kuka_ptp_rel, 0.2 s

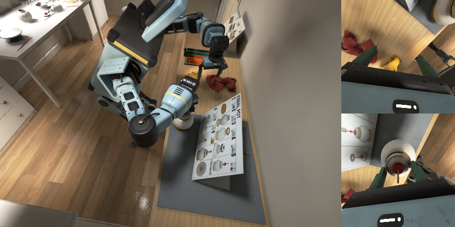R joints 137 64 -99 131 -82 89 -53, 397 -271 141, 0 0 -100, -87 -49 0, 66. L joints 138 0 -89 72 105 -97 2, 511 -59 237, -1 1 -100, -95 -32 0, 110. Torso joints 328. Base. Camera 350 -812 853, -4 59 -81, 99 13 5

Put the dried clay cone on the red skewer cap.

R: PTP_REL {A1 1.09, A2 0.18, A3 1.14, A4 -0.54, A5 1.72, A6 1.43, A7 -0.58}
